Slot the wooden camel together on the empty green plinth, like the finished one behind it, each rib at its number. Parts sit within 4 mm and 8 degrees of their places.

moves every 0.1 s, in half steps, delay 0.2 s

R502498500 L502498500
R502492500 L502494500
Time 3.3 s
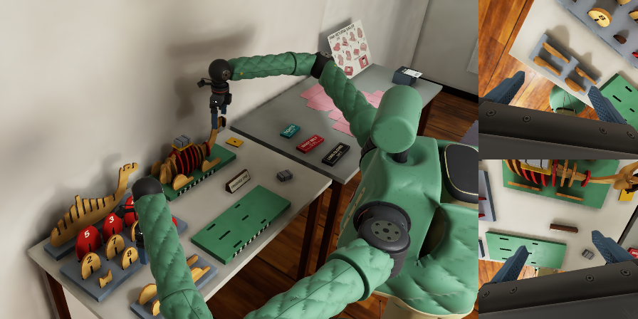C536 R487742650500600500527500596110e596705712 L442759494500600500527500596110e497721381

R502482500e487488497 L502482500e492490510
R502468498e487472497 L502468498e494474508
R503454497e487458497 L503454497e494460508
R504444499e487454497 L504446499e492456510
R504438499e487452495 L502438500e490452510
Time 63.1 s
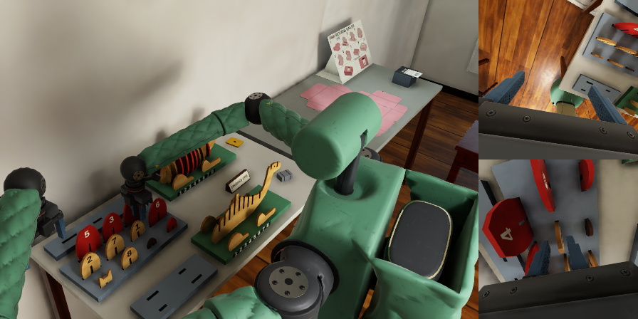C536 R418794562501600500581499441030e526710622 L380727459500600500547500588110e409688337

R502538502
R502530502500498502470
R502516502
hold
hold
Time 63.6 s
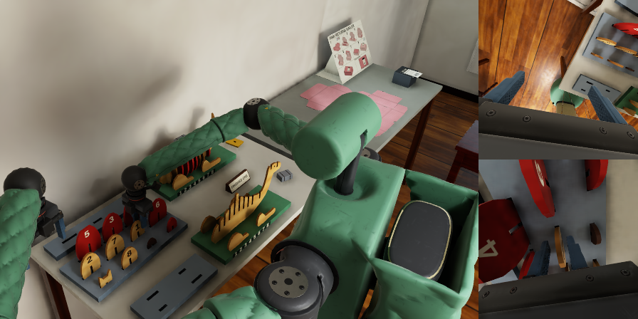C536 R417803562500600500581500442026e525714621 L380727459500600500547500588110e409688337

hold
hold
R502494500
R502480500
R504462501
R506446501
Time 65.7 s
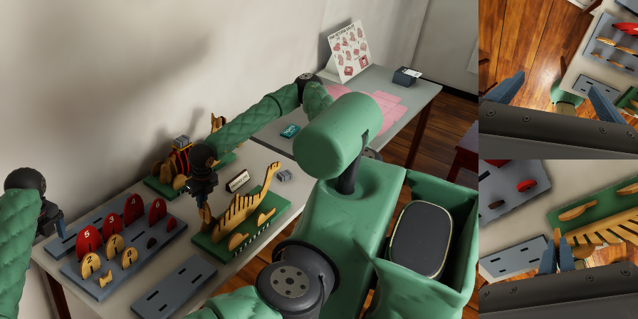C536 R480773559499600500568500573007e576695638 L380727459500600500547500588110e409688337

R526500498500496498500
hold
hold
hold
hold
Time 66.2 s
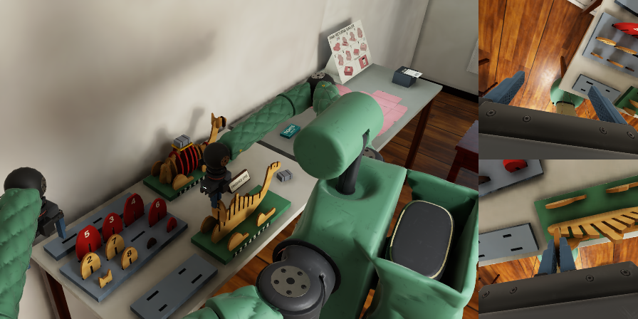C536 R487773559500600500563500578007e582695638 L380727459500600500547500588110e409688337

hold
hold
R503498497
hold
hold
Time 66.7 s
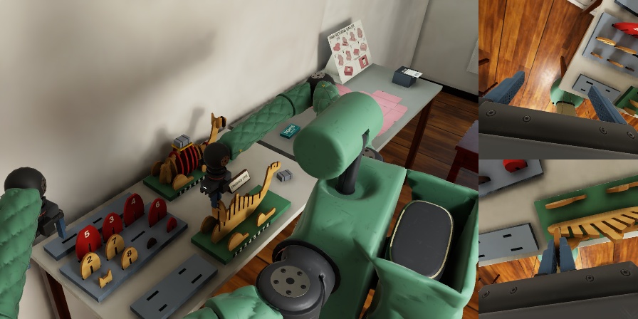C536 R487773559500600500563500578007e582695638 L380727459500600500547500588110e409688337

hold
R500504500
R498512500
R500518500
R502516500e487506499
R502516500e487504499
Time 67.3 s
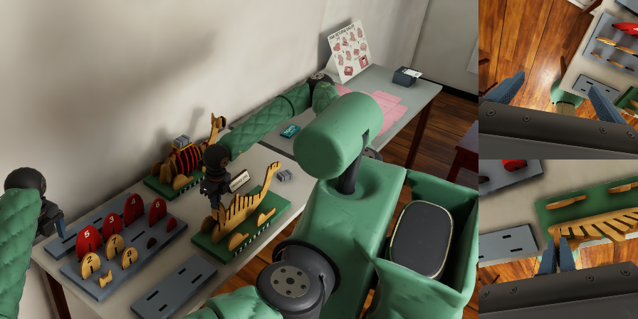C536 R487775559500600500563500578007e582696638 L380727459500600500547500588110e409688337

R502518500e485508497
R502532500e483512498
R502548500e483522498
R502556500
R502560500
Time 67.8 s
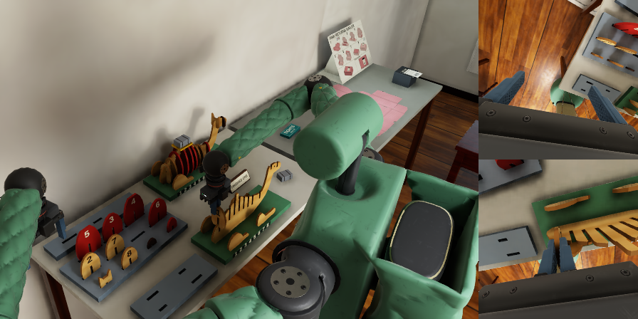C536 R487784559500600500563500578007e580698638 L380727459500600500547500588110e409688337

R502560500
R502554500
R502536500
R502516500
R502504500
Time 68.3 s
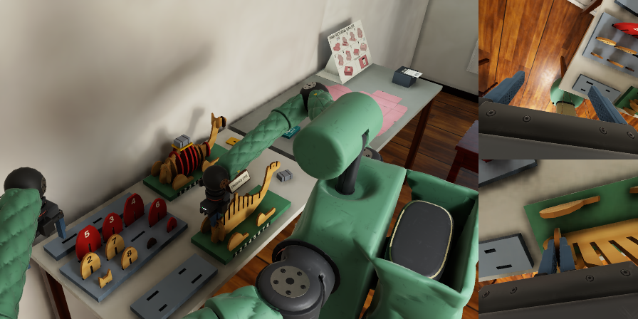C536 R487798559500600500563500578007e578705637 L380727459500600500547500588110e409688337

hold
hold
hold
R502498500
hold
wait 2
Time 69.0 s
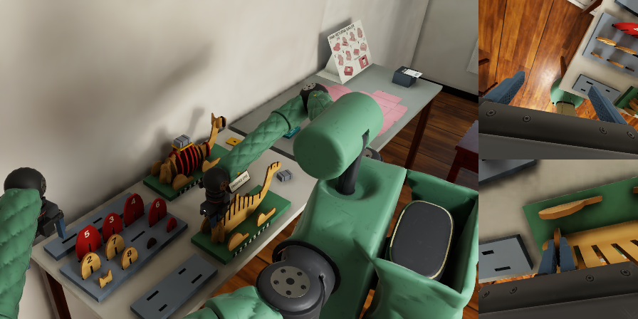C536 R487798559500600500563500578007e578705637 L380727459500600500547500588110e409688337

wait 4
R502498500500500500510
R502498500500500500509
hold
hold
R502492500
R502476500
R502458498
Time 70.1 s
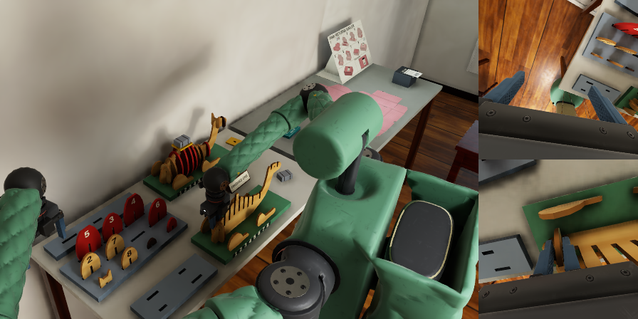C536 R487798559500600500563500578016e578705637 L380727459500600500547500588110e409688337

R502438498
R495426495
R459430483500508500500
R425450468500520498500e401488489
R398478457497534495500e370502480
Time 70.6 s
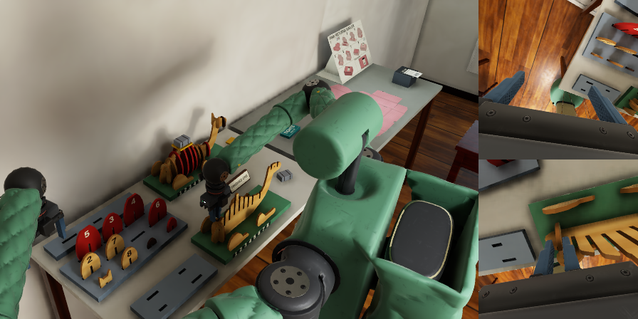C536 R486785558500600500563500577016e577700638 L380727459500600500547500588110e409688337

R387498454495548495514e367510473
R384506450493556495500
R388506449493560497500
R390506449492562500500
R387504452492562500500
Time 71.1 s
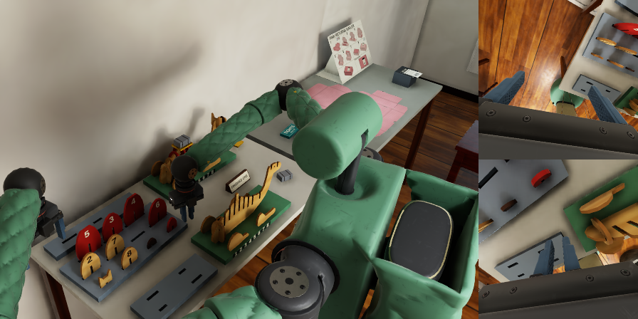C536 R457782547504600495588499547030e545702631 L380727459500600500548500588110e409688337

R383506453492562500500e399530451
R381506453492562502500e402526448
R383506453493562504500e410528446
R381506453491564504500e413530444
R383506455491562504500
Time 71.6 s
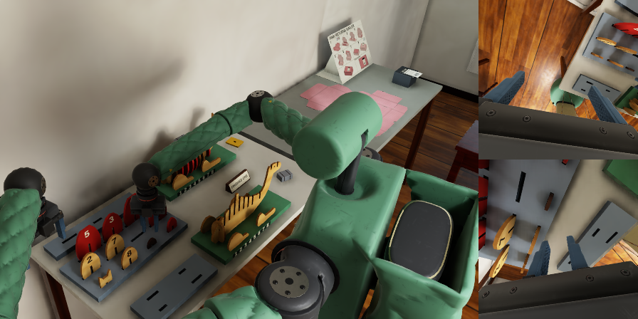C536 R426784534500599487600499492030e520709619 L380727459500600500547500588110e409688337

R386506456493558506500
R386506456495546505500
R399508461497532505500
R426510472499518504500
R456510485
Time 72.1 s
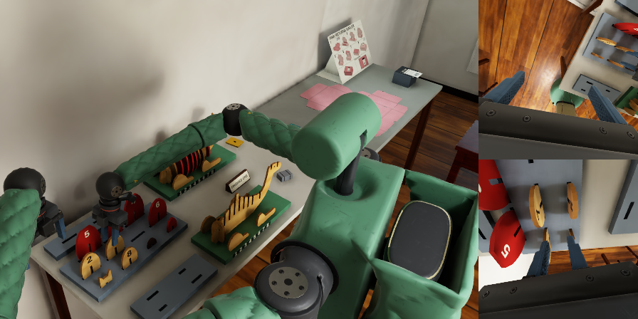C536 R395786521490598483584499446030e500714603 L380727459500600500547500588110e409688337

R481506496
hold
hold
hold
hold
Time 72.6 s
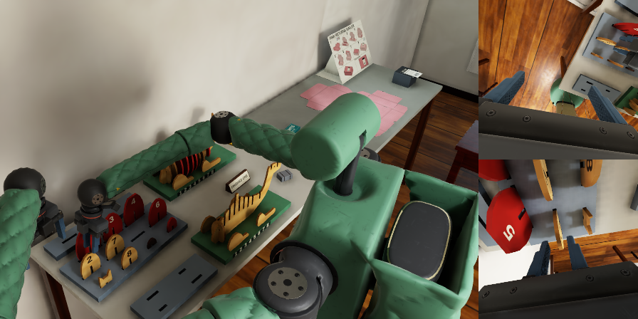C536 R386788518488598483581500442030e496715599 L380727459500600500547500588110e409688337

hold
hold
R503496503
R503496503
hold
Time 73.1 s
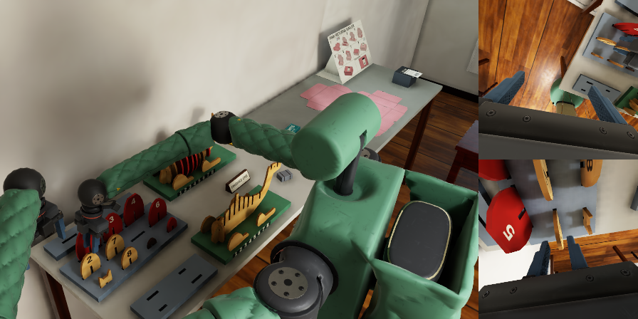C536 R386788518488598484581500442030e496715599 L380727459500600500547500588110e409688337

hold
R502498500
R502502500498502500500
R502508500
R504516501
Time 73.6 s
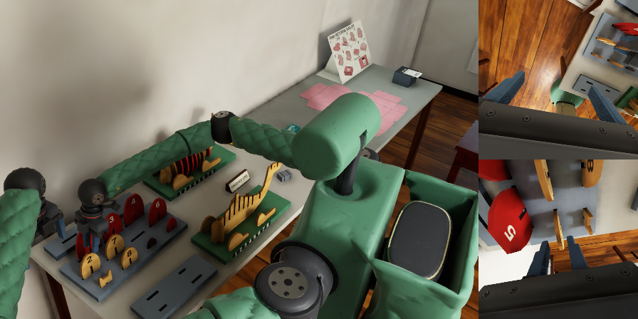C536 R386789518488598483581500442030e496716599 L380727459500600500547500588110e409688337

R504522501
R502528502
R502532500
R504532499
R504526501500500500470
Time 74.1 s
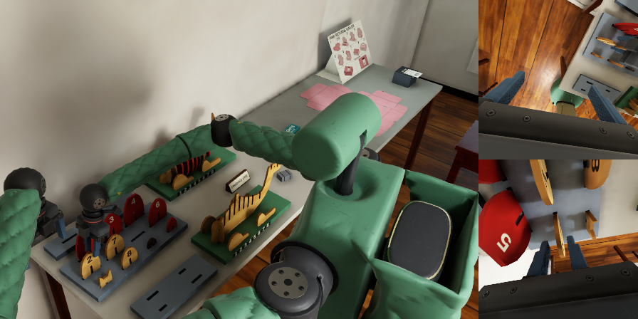C536 R386796518488598483581500441030e496719598 L380727459500600500547500588110e409688337

R502514502
hold
hold
hold
hold
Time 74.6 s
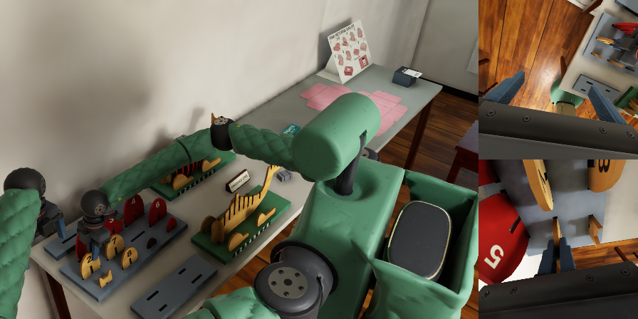C536 R386800518488598483581500441007e496722597 L380727459500600500547500588110e409688337

R502494502
R502478502
R502460502
R504442501
R509430502500498500500
R525414509500490500500
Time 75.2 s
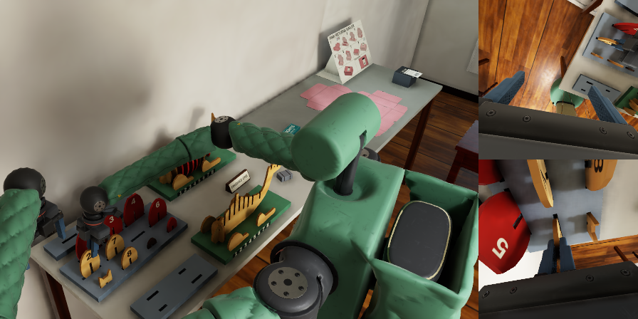C536 R386795518488598483581500441007e496720598 L380727459500600500547500588110e409688337

R547404518500482500500e521456530
R575412532500468500500e544456548
R599432541498456500500
R613458548498450498500
R618472549500446498500
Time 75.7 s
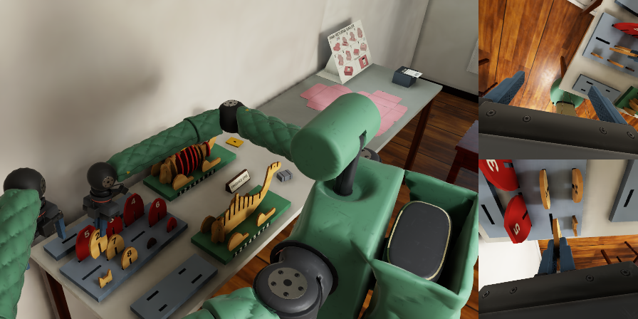C536 R400773524491598481592501460007e507707610 L380727459500600500547500588110e409688337

R620484549500444498500
R620488549500444498500
R623490552500444498500
R620490551500446500500e585492540
R622492550500446500500e588490537
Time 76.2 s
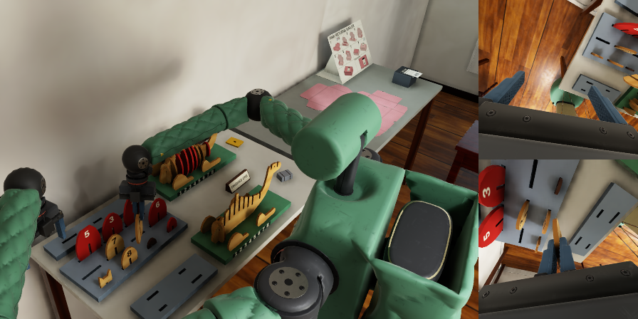C536 R430768537501598479600500509007e531705625 L380727459500600500547500588110e409688337

R623490552500446498500e589492533
R621492553500446498500e591492531
R621490553500444498500e594488528
R621490553500446498500
R621488555500450500500
